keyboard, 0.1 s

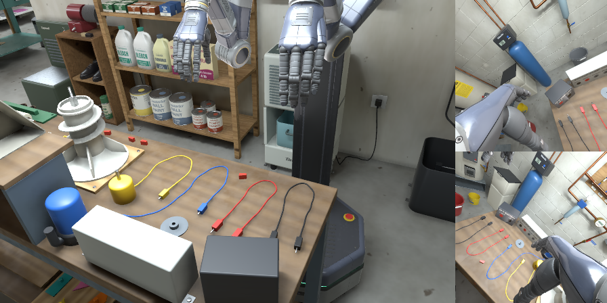R -94 349 882, 1 100 0, -26 0 -97, 96, tips 15 -12 123, 21 106 124, 4 106 125, -13 107 122, -28 104 102. L 99 287 612, 1 100 0, 26 0 97, 96, tips 15 12 123, 21 -106 124, 4 -106 125, -13 -107 122, -28 -104 102. Base. Camera 675, -4 57 82, 100 7 0

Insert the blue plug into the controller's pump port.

R> d1 L> d1 B 5 -12 0.7
